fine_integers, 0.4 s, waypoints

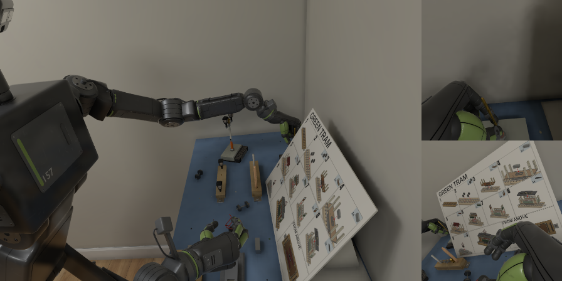R 462 -8 130, -5 94 -35, 100 5 0, 30, tips 15 24 124, 24 69 125, 6 69 126, -10 40 66, -21 39 59. L 663 412 81, 17 -33 -93, -91 -42 -2, 0, tips 15 -38 125, 16 -56 125, 6 -44 68, -10 -41 61, -21 -40 55. Base. Camera 571 -480 635, -20 85 -49, 98 14 -14
46187,-778,13035,-14252,-14946,-9889,3009,1500,2412,12397,2412,6893,12510,637,6948,12553,-998,4029,6561,-2126,3869,5909,66310,41188,8093,24561,-15708,4785,0,1520,-3783,12495,1617,-5612,12514,633,-4397,6832,-958,-4076,6067,-2121,-4009,5465,0,0,0

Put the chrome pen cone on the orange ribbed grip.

46191,-778,13041,-14251,-14946,-9892,3030,1497,2423,12397,2395,6854,12508,634,6942,12556,-1004,4012,6529,-2090,3875,5912,66323,41190,8035,24562,-15705,4779,969,1503,-2913,12456,1519,-6449,12537,633,-4346,7082,-958,-4076,6217,-2121,-3959,5615,2,3,3
